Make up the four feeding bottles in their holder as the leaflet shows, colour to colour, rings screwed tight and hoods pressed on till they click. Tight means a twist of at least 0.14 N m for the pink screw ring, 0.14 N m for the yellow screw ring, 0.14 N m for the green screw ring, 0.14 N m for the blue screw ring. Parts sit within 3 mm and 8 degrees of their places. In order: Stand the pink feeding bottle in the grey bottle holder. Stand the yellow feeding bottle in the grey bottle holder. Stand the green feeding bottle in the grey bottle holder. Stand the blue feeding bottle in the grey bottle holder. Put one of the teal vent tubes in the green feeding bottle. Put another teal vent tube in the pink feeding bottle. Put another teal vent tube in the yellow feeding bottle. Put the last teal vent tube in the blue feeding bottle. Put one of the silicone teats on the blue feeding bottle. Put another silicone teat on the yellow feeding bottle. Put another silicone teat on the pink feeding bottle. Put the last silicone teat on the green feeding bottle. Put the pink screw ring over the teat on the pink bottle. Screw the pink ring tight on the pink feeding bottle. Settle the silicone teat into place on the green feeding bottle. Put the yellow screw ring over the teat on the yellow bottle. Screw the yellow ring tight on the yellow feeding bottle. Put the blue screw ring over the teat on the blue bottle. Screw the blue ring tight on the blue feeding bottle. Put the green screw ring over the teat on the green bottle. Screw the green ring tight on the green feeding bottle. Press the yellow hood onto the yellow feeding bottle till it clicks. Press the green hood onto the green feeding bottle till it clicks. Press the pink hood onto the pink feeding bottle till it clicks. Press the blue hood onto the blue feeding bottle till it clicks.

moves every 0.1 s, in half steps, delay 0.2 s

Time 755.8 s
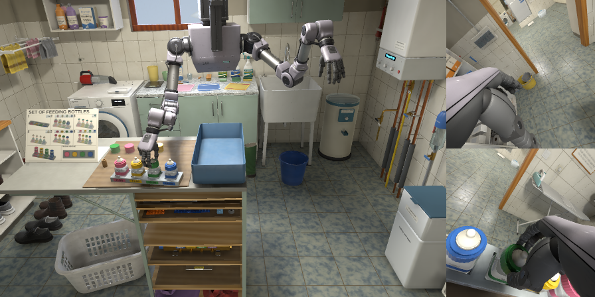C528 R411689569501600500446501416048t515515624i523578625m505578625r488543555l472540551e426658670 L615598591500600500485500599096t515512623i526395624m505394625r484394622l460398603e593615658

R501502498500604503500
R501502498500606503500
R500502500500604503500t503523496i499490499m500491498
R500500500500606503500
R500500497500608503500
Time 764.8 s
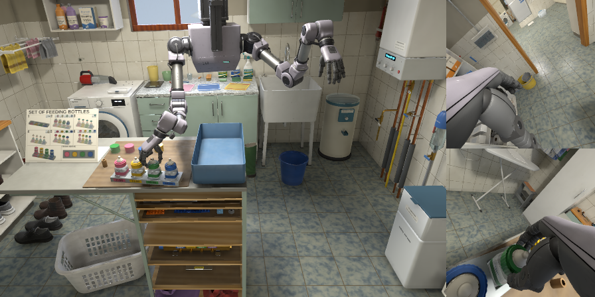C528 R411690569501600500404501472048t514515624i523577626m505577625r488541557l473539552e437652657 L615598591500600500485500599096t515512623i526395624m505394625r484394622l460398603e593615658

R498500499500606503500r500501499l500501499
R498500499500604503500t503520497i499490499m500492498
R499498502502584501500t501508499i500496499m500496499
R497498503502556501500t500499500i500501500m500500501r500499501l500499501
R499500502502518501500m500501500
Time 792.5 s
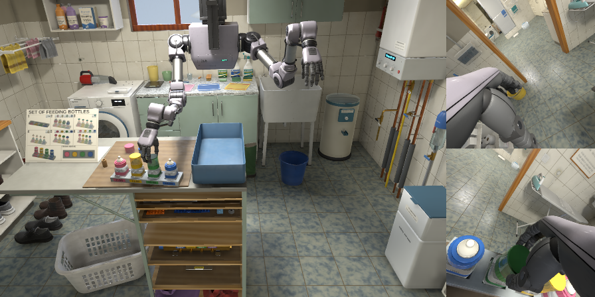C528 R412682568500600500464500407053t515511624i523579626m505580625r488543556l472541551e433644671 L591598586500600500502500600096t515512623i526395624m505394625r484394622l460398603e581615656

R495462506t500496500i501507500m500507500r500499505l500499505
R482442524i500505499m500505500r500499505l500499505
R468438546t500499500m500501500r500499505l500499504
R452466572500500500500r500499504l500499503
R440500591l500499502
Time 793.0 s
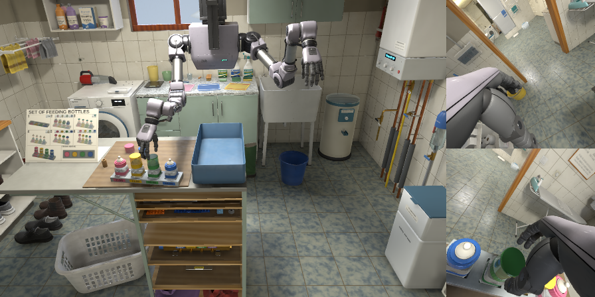C528 R410673572500600499464499407067t515506624i524587625m505588625r489541563l473539557e431646673 L591598586500600500502500600096t515512623i526395624m505394625r484394622l460398603e581615656

R434528599
R434536596
R435538594
R437538596
R438538594
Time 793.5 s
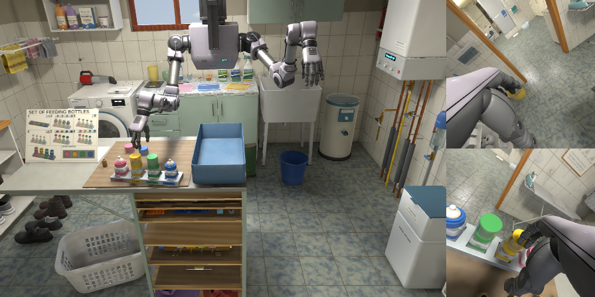C528 R394676595500600499464499407066t515506624i524587625m505587625r489540566l473538559e414657696 L591598586500600500502500600096t515512623i526395624m505394625r484394622l460398603e581615656

R437540596
R435538594
R435538594
R438536594
R438538594
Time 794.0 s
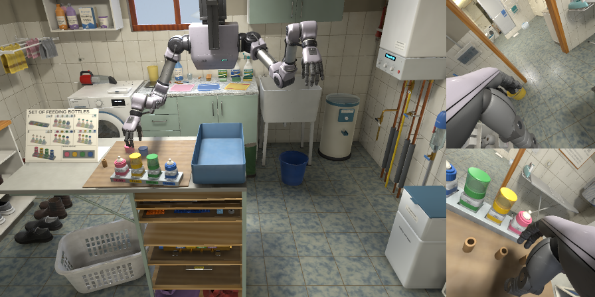C528 R375687623499600499464499407066t515506624i524587625m505587625r489540566l473538559e388652727 L591598586500600500502500600096t515512623i526395624m505394625r484394622l460398603e581615656

R436538593
R441536584501500498500
R459534560
R479534534
R494522513
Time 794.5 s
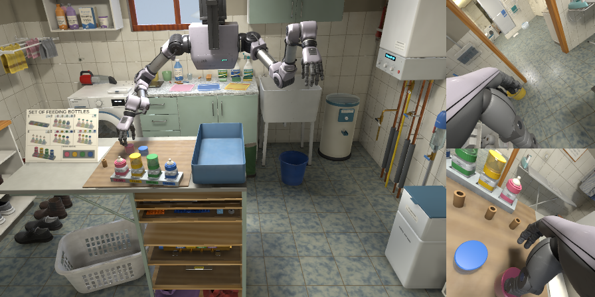C528 R361695644500600500464500407066t515506624i524587625m505587625r489540566l473538559e365628748 L591598586500600500502500600096t515512623i526395624m505394625r484394622l460398603e581615656

hold
R497500500
hold
R500502500
R500512500
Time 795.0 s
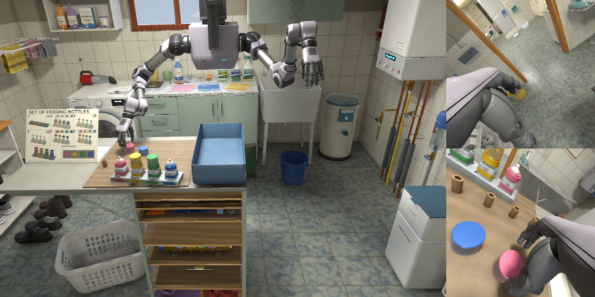C528 R359699647500600500464500407066t515506624i524587625m505587625r489540566l473538559e365629749 L591598586500600500502500600096t515512623i526395624m505394625r484394622l460398603e581615656

R502524501
R503530500
R503528500t500503500i500497500m500498500
R502520501t500507500i499493500m500495500
Rt500510500i499491500m500492500
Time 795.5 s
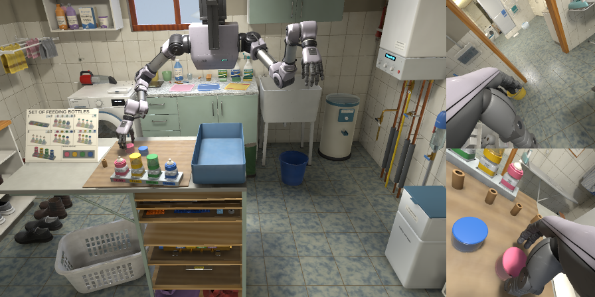C528 R359704647500600500464500407066t515506624i524587625m505587625r489540566l473538559e371635749 L591598586500600500502500600096t515512623i526395624m505394625r484394622l460398603e581615656

R498502499t500511500i499490500m500490500
Rt500511500i499489500m500489500
Rt501499500i500500501m500496500
Rt502513499i500495500m500497499r500500499l500500499
Rt503528494i499489498m500491497r500500497l500500497
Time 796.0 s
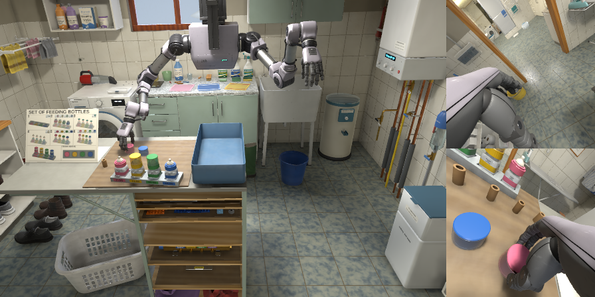C528 R359706646500600500464500407048t514514625i523577625m505577626r489540566l473538559e372636749 L591598586500600500502500600096t515512623i526395624m505394625r484394622l460398603e581615656

Rt503537490i499483496m500486495
Rm500485495r500500497
Rt503535489i498479495m500482494r500500497l500500498
R500496500m500482495l500500498
R501480498r500500497l500500498
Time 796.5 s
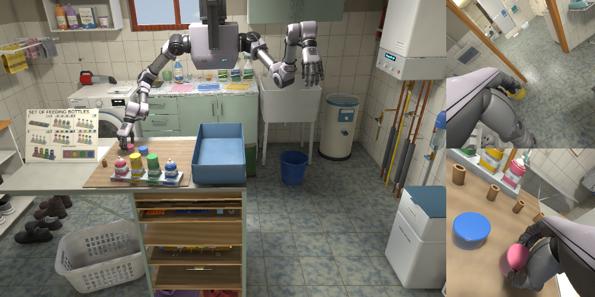C528 R359706647500600500464500407044t514518624i523577625m505577625r489541562l473538556e372636749 L591598586500600500502500600096t515512623i526395624m505394625r484394622l460398603e581615656

R501458493l500501498
R502432473r500501497l500501498
R506418447
R509428418500498500500r500501498l500501498
R513442398500496500500
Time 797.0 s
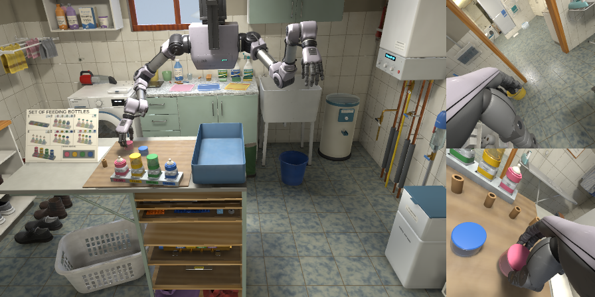C528 R360693641500600500464500407043t514518624i523577625m505576625r488541557l473539553e365629745 L591598586500600500502500600096t515512623i526395624m505394625r484394622l460398603e581615656

R518454387502496501500
R516456382502496501500r500501499l500501499
R517460385500496500500
R516460382500496500500
R517462385499496502500
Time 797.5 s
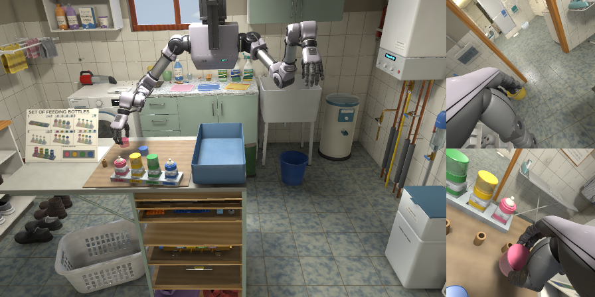C528 R363681616500600500467500406043t514518624i523577625m505576625r488542556l472540551e381647716 L591598586500600500502500600096t515512623i526395624m505394625r484394622l460398603e581615656

R517462385500496503500
R515462387500496503500
R515464387
R509498418499498502500
R505532451
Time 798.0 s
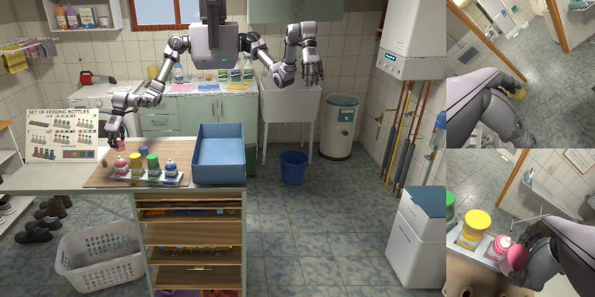C528 R368670582500600501471501404043t514518624i523577625m505576625r488543556l472540551e398643680 L591598586500600500502500600096t515512623i526395624m505394625r484394622l460398603e581615656

R501550483
R500546494
R497532503
hold
Rt505536489i498481496m500483495
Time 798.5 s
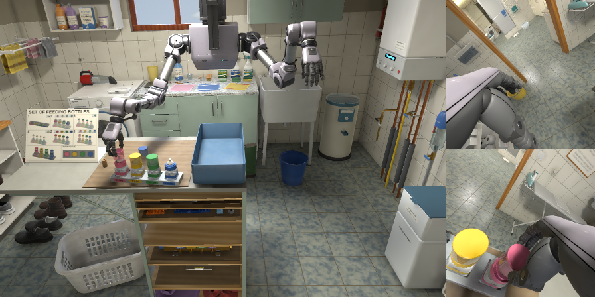C528 R369679576500600500472500404045t514517624i523577625m505577625r488543556l472540551e403640675 L591598586500600500502500600096t515512623i526395624m505394625r484394622l460398603e581615656

hold
hold
hold
R500508500
R502516501500498500500
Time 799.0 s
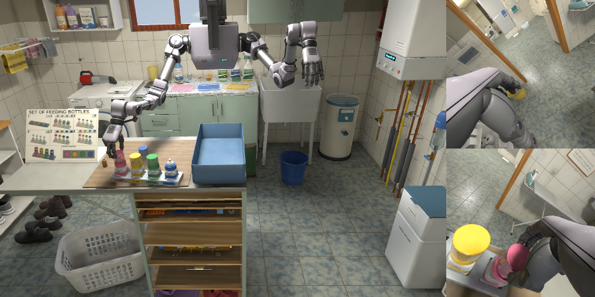C528 R369679576500600500472500404046t514516624i523577625m505577625r488543556l472540551e403641675 L591598586500600500502500600096t515512623i526395624m505394625r484394622l460398603e581615656

R503522503
R500520503
R499520502
R500524503
R502524504
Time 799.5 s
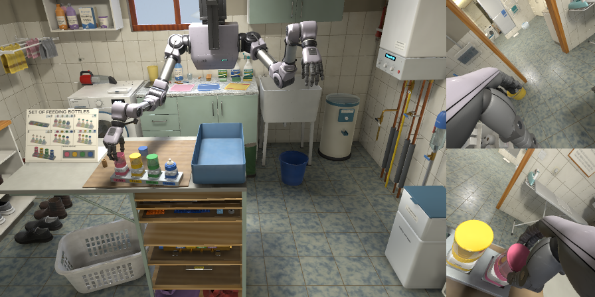C528 R369682576500600500473499404046t515516624i523577625m505577625r488543556l472540551e403641676 L591598586500600500502500600096t515512623i526395624m505394625r484394622l460398603e581615656

hold
hold
R500510503t502529494i499486498m500487497
R500500500t501510499i500495499m500495499
R498498499t500499500i500501500m500501500
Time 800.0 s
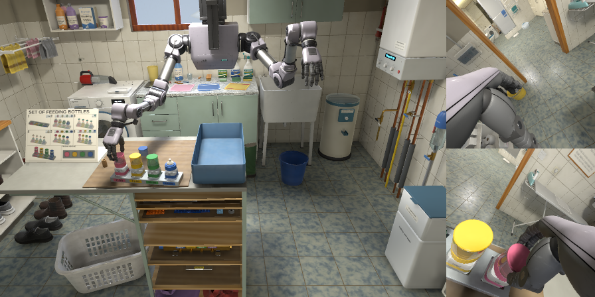C528 R369682576500600500473500404047t514515624i523577625m505576625r488543556l472540551e403641675 L591598586500600500502500600096t515512623i526395624m505394625r484394622l460398603e581615656

hold
Ri500501500m500501500
R500500500t500501500i500501500m500501500
Rt500498500i500503500m500503500
R500496500t500496500i500504500m500504500
R500482500t501493500i501507500m500507500r500498505l500499504
R500460503i501508500m500508500r500499505
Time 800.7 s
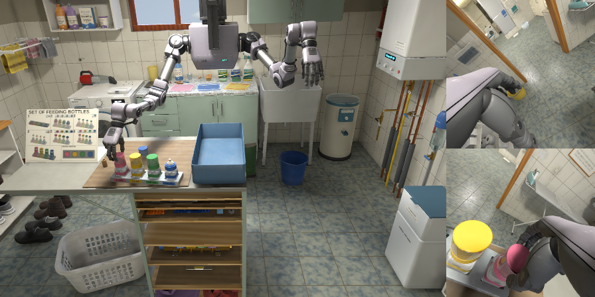C528 R369682576500600500473500404053t514512624i524580625m505580625r488543556l472540551e403641675 L591598586500600500502500600096t515512623i526395624m505394625r484394622l460398603e581615656

R503434515i500505500m500505500r500500506l500499504
R508426533t500499500i500501500r500499505l500499504
R514466567r500499505l500499504
R520514596r500499503l500499504
R523546612t500501500l500499502
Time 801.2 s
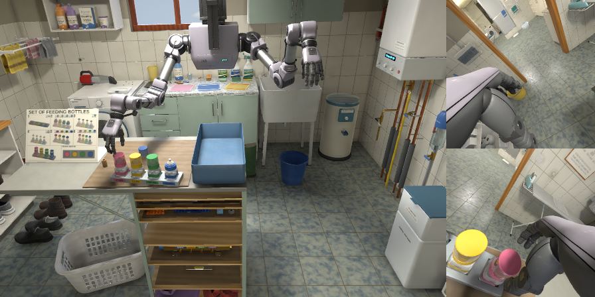C528 R370668580499600499472499404067t515506624i524588625m505587625r489541563l473539556e399644681 L591598586500600500502500600096t515512623i526395624m505394625r484394622l460398603e581615656

R523552615
R523552615
R524552610r500500501
R523552612
R523552612
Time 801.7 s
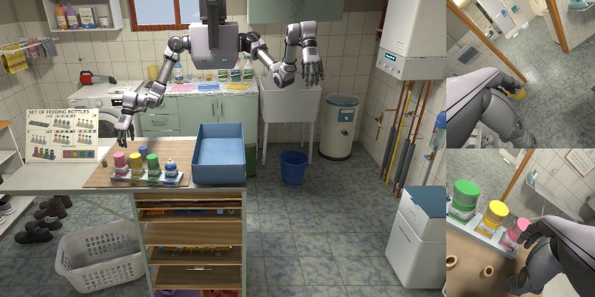C528 R376679609499600500472499404066t515506624i524587625m505587625r489540565l473538559e391653714 L591598586500600500502500600096t515512623i526395624m505394625r484394622l460398603e581615656

R522554606
R520556591
R512554557
R507548529
R502530507
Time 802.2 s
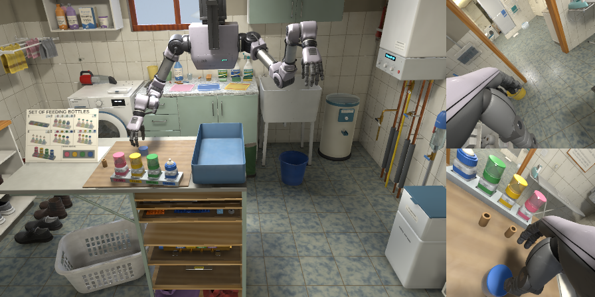C528 R381693635499600500472500404066t515506624i524587625m505587625r489540566l473538559e388651741 L591598586500600500502500600096t515512623i526395624m505394625r484394622l460398603e581615656

hold
hold
R500500500
R500502500
R500512500
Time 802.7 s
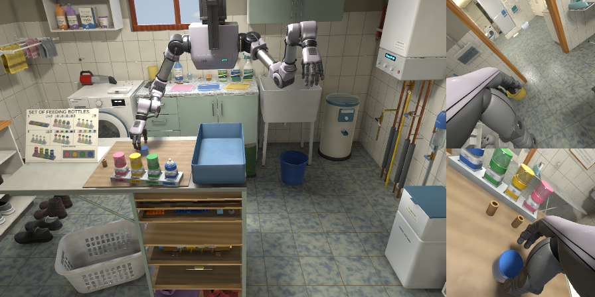C528 R382699637500600500473500404066t515506624i524587625m505587625r489540566l473538559e390652742 L591598586500600500502500600096t515512623i526395624m505394625r484394622l460398603e581615656

R502524501
R502532501
R502530501t500502500i500498500m500498500
R500520500t500506500i499494500m500495500
R500510500t500509500i499491500m500492500
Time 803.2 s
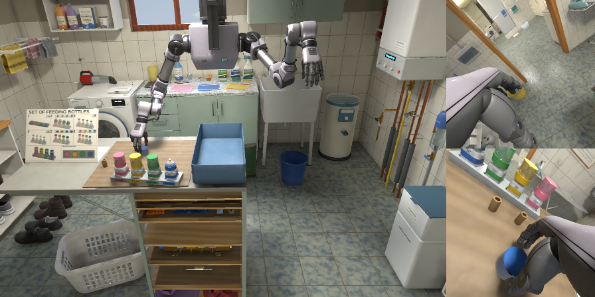C528 R382704637500600500473500404065t515507624i524587625m505587625r489540566l473538559e394654742 L591598586500600500502500600096t515512623i526395624m505394625r484394622l460398603e581615656

Rt500511500i499490500m500490500
Rt500511500i499489500m500489500
Rt500499500i500499500m500499500
Rt501513498i500495499m500496498r500500498l500500499
Rt502528494i499489498m500491497r500500497l500500497
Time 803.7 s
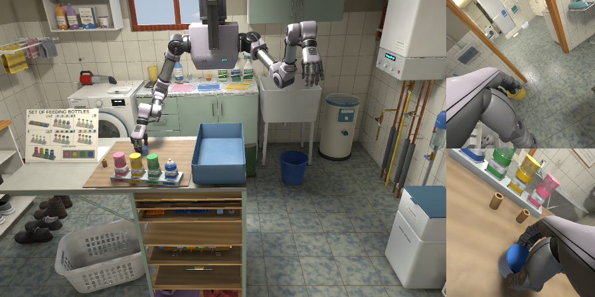C528 R382706637500600500473500404049t515513625i523577626m505577626r489540566l473538559e394655742 L591598586500600500502500600096t515512623i526395624m505394625r484394622l460398603e581615656

Rt503536490i499483497m500485496
Rt503534491m500485496r500500497
Rt504535490i498479496m500481495r500500497l500500498
R503498497t504534490l500500498
R511490483501496498500r500500497l500500498
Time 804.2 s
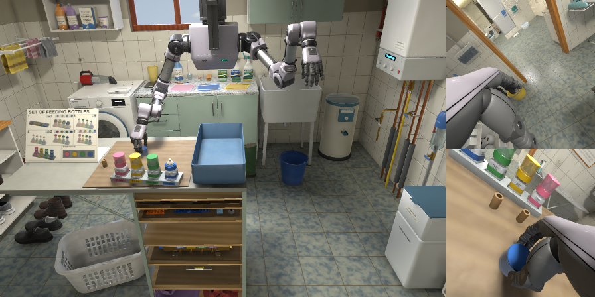C528 R382706637500600500473500404044t514518624i523577625m505577625r489540562l473538556e394655742 L591598586500600500502500600096t515512623i526395624m505394625r484394622l460398603e581615656

R526478464501492498500t504535489i499481496m500483495l500501498
R542460439500484500500
R556448419500478500500m500484495r500501497l500501498
R564442407498474499500
R566440404498474499500
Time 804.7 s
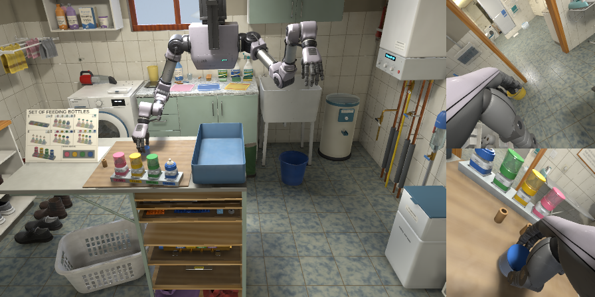C528 R390698626500600500483500401043t514518624i523576625m505576625r488541558l473539553e401659730 L591598586500600500502500600096t515512623i526395624m505394625r484394622l460398603e581615656

R565440406500474500500r500501499l500501499
R566438401500474500500
R565438406500474500500
R565438406500474500500
R568438403500474500500
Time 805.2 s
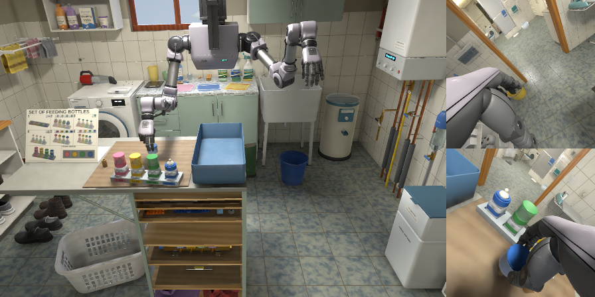C528 R407683601500600500507500400043t514518624i523576625m505576625r488542556l472540551e417659700 L591598586500600500502500600096t515512623i526395624m505394625r484394622l460398603e581615656

R568438403500474500500
R566438404500474500500
R564442407498474499500
R558460413498476499500
R552488424498478499500
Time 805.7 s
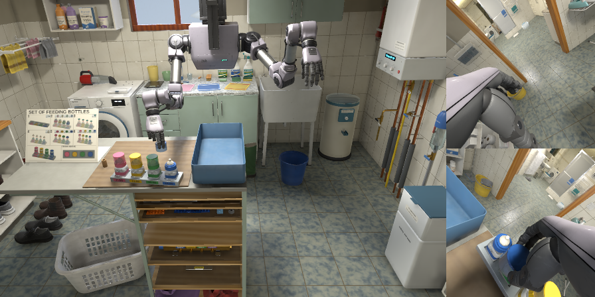C528 R427665573501600501533500405043t514518624i523576625m505576625r488542556l472540551e430645672 L591598586500600500502500600096t515512623i526395624m505394625r484394622l460398603e581615656

R535530453
R513566482499496502500t505535489r500501500
R502574501
R499558502
R499530502
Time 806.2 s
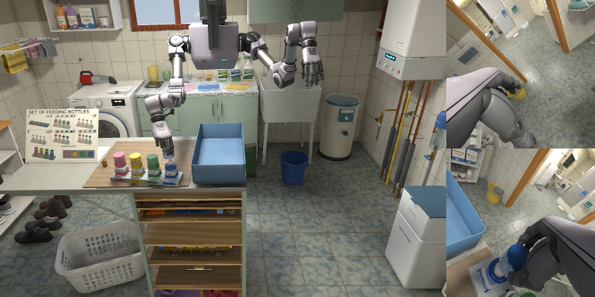C528 R432674565500600501540501409043t515518624i523576626m505576625r488543556l472540551e434637664 L591598586500600500502500600096t515512623i526395624m505394625r484394622l460398603e581615656

R499514502
hold
hold
R500508503
R503516505
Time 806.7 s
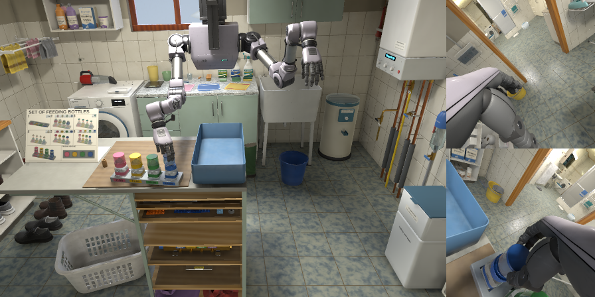C528 R432678565500600500540500408045t515516624i523576626m505577625r488543556l472540551e434638665 L591598586500600500502500600096t515512623i526395624m505394625r484394622l460398603e581615656

R505522504
R503520500
R498522499
R499524502500498500500
R499524504
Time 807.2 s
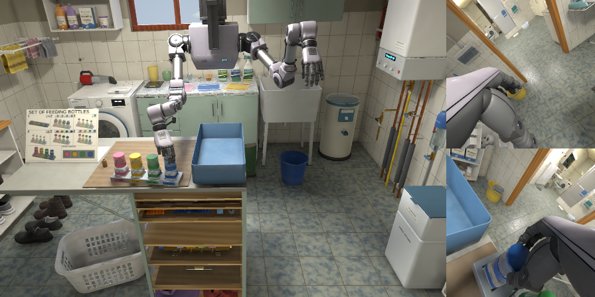C528 R433682565500600500540500408046t515515624i523576626m505577625r488543556l472540551e434639665 L591598586500600500502500600096t515512623i526395624m505394625r484394622l460398603e581615656

R502524507
hold
R500522506
R500520506t501529494i499486498m500487497
R500510503t500510499i500495499m500496499
R499500502498500499500t500499500i500501500m500501500
R500498500
Ri500501500m500501500
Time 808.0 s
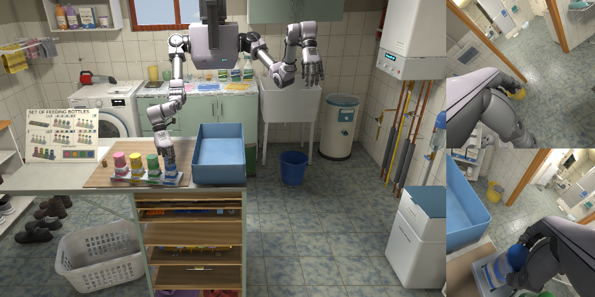C528 R433682565500600500541500409049t516513624i523576625m505577625r488543556l472540551e434639665 L591598586500600500502500600096t515512623i526395624m505394625r484394622l460398603e581615656

R498498499500500500500t500501500i500501500m500501500
R498500499t500498500i500503500m500503500
Rt500494500i501507500m500507500r500499503l500499502
R502498501t500497500i500504500m500504500r500498505l500499504
R502484501t499497500i500504500m500505500r500499505l500498505
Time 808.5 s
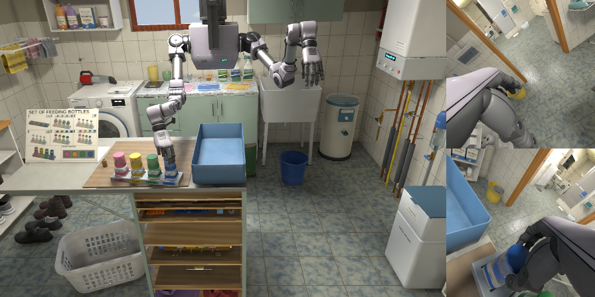C528 R433682565501600499541499409056t516510624i524581626m505581625r488543557l472539552e434639665 L591598586500600500502500600096t515512623i526395624m505394625r484394622l460398603e581615656

R500468506500504500500t499497500i501505500m500507500r500499505l500499505
R499442517500510500500t499493500i501509500m500510500r500499505l500499504
R500426534500518500500t500492500i501509500m500510500
R501424551500530500500m500505500r500499502
R503434561501536498500l500500501
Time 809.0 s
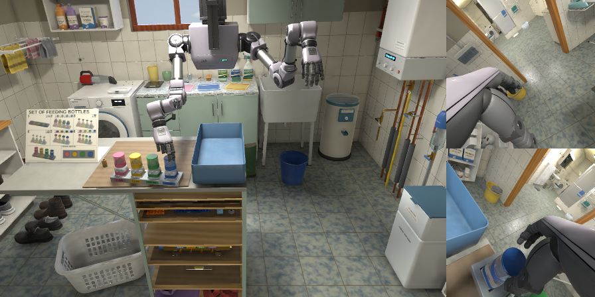C528 R433673567501600499536499407072t515504624i524590626m505591625r489541564l473538558e435641668 L591598586500600500502500600096t515512623i526395624m505394625r484394622l460398603e581615656

R503450555503532500500
R499466538503522500500
R499484520
R499496507502504501500
hold
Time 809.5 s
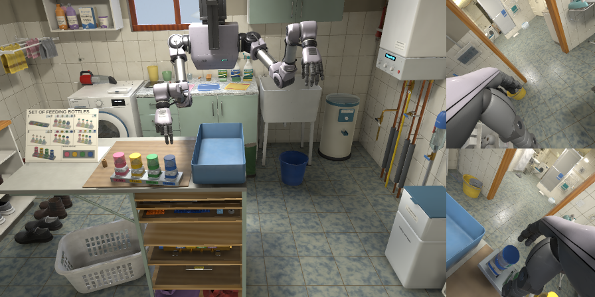C528 R433659579501600499512499401080t515499624i525594626m505595625r489540566l473537560e442646674 L591598586500600500502500600096t515512623i526395624m505394625r484394622l460398603e581615656

hold
hold
hold
hold
hold
